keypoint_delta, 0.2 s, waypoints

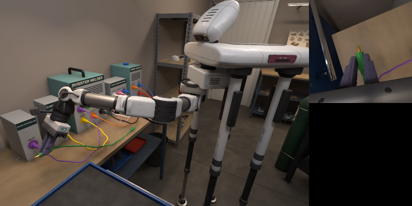R -395 417 498, -35 82 -44, -77 1 63, 14. Base. Camera 558, 1 39 92, 100 -3 0

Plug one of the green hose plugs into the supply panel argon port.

R482452511479500515503500500
